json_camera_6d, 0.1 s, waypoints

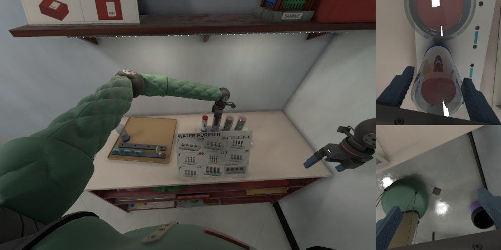R 537 164 526, 0 68 74, 99 8 -8, 110. L 203 -34 933, 0 68 73, -28 71 -65, 69. Base. Head 7 47. Camera 817, -1 -68 -74
{"right": {"position": [0.537, 0.164, 0.526], "rotation": [0.119, -0.731, 0.672, 0.993, 0.085, -0.084], "gripper": 0.110}, "left": {"position": [0.203, -0.034, 0.933], "rotation": [0.960, 0.203, -0.193, -0.280, 0.705, -0.651], "gripper": 0.069}, "base": [0.000, 0.000, 0.000], "head": [0.119, 0.821]}

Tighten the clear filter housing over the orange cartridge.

{"right": {"position": [0.537, 0.164, 0.526], "rotation": [0.119, -0.731, 0.671, 0.993, 0.084, -0.084], "gripper": 0.110}, "left": {"position": [0.203, -0.034, 0.932], "rotation": [0.920, -0.290, 0.262, 0.391, 0.675, -0.626], "gripper": 0.069}, "base": [0.000, 0.000, -0.001], "head": [0.122, 0.812]}
